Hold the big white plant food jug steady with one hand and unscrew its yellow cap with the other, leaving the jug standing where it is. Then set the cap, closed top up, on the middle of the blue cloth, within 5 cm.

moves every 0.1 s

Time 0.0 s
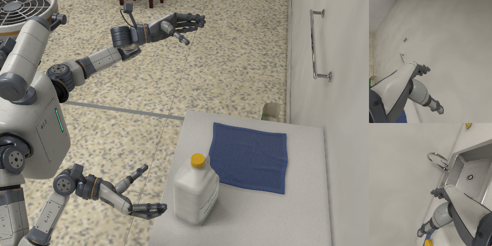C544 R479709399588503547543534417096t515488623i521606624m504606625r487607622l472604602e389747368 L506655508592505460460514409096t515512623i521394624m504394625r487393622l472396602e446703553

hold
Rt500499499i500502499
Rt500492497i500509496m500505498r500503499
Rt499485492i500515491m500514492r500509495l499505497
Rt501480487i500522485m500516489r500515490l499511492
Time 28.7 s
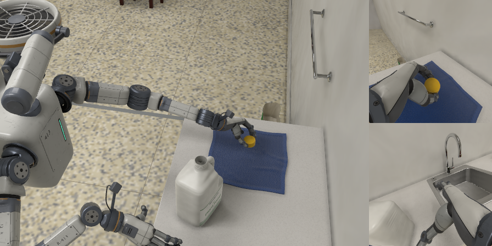C544 R483760402561561550567494426096t515464606i521630607m504630608r487630605l469625583e382748360 L564782511559571461445500416041t515482624i523426625m507425625r490457556l478459551e456739525

R500518500e501519500 L500518500t501481496i499508499m500510497e500519501
R500519500e500519500 L500519500t502477495i499510499m499512497e500519500
R499519500e500519500 L500518500t502476494i499511498m499512496e500519500
R500519500e500519500 L500519500e500519500
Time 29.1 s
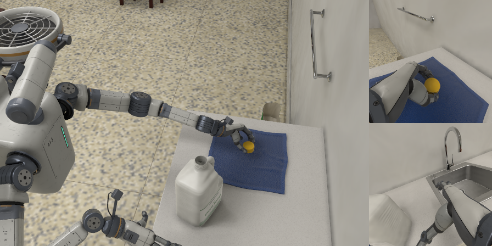C544 R483767402561561550567494426096t515464606i521630607m504630608r487630605l469625583e382756360 L564790511559571461445500416040t515481624i523426626m506425625r490457556l478459551e456748525

R500519499e501519500 L500519500t502477495e500519500
R500519500e501519500 L500519500e500519500
R500518500e501519500 L500518500e500519500
R500515500e502518499 L500515500t501479495i499509498m500511497e500518502
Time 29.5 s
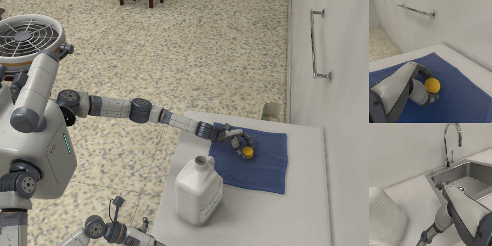C544 R483777402561561550566494426096t515464606i521630607m504630608r487630605l469625583e382765360 L564799511559571461445500416040t515482624i523427625m506426624r490457556l478459551e456756525

R500508500e502512499 L500508500e500512503
Lt501480496m500510497
Li500509499
Lt501478495m500511497
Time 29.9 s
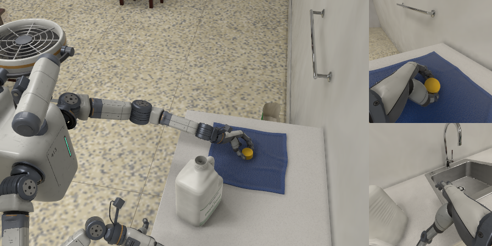C544 R483778402561561550567494426096t515464606i521630607m504630608r487630605l469625583e382768359 L564800511559571461445500416040t515482624i524427625m506426624r490457556l478459551e456759526

hold
hold
L500502500t501480496m499510497
L500504500t501481496i499508498
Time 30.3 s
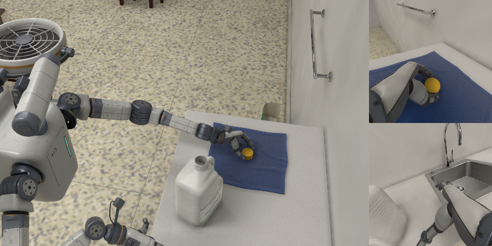C544 R483778402561561550567494426096t515464606i521630607m504630608r487630605l469625583e382768359 L564800511559571461445500416040t515482624i524427626m506425625r490457556l478459551e456759525

L500506500t501482496
L500506500t501482497i499507499m500509498
L500506500t502480496i499510498m500510498
L500500500t502478495i499511498m500511498
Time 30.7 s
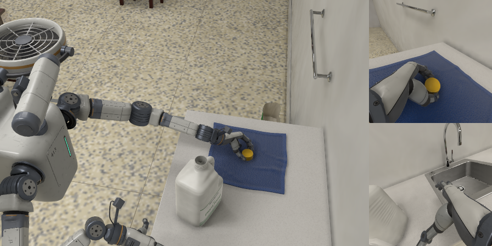C544 R483778402561561550567494426096t515464606i521630607m504630608r487630605l469625583e382768359 L564802511559570461445500416040t516482624i524426625m507425625r490457556l478459551e456760524

hold
hold
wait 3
L500499499
L500498499t501479496
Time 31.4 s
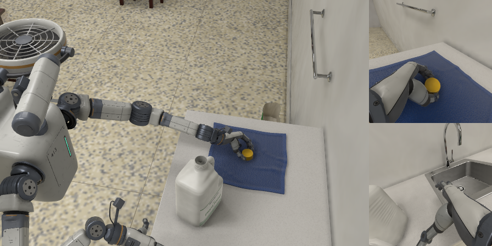C544 R483778402561561550567494426096t515464606i521630607m504630608r487630605l469625583e382768359 L564801511559571461445500416040t516482624i524427625m507425625r490457556l478459551e456760525

L500498500t501485498i499506499m499507499r500501502l500500501
Lt500497500i499499500m499499500r500501504l500501503
Lt500504500i500493500m500494500r500504507l500501505
Lt499505500i500493500m500494500r500502508l501501504
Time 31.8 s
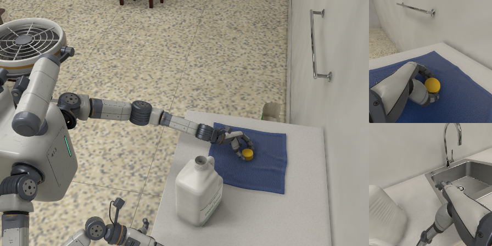C544 R483778402561561550567494426096t515464606i521630607m504630608r487630605l469625583e382768359 L564801511559571461445500416044t515483625i523424626m506423626r490459560l478460554e456759525

Lt499506500i500494500m500495500
Lt500503500i500498500m500498500l500500502
hold
L500499500t500505500i500495500m500495500r500500501l500500502
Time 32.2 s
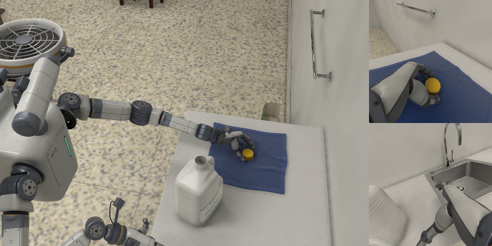C544 R483778402561561550567494426096t515464606i521630607m504630608r487630605l469625583e382768359 L564801511559571461445500416054t515488625i524419626m506419625r490460566l478460557e456759525

L498496501t500508500i500492500m500492500
L495490504
L490483507
L486476509l500501501
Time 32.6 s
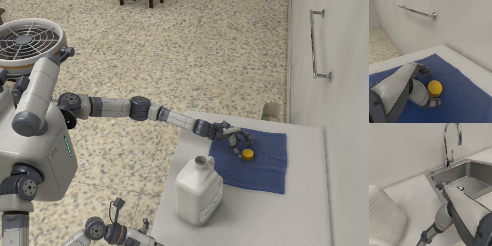C544 R483778402561561550567494426096t515464606i521630607m504630608r487630605l469625583e382768359 L560795513559571461445500416069t515495625i524411626m506411625r490460566l478460559e454759531

L482470512
L479467514
L480469513l501500500
L482473512
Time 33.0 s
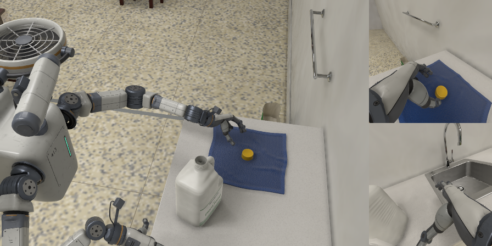C544 R483778402561561550567494426096t515464606i521630607m504630608r487630605l469625583e382768359 L552781518559571461445500416069t515495625i524411626m506411625r490460566l479461559e449756545

L487481508e493490516
L493489505
L497495502
hold
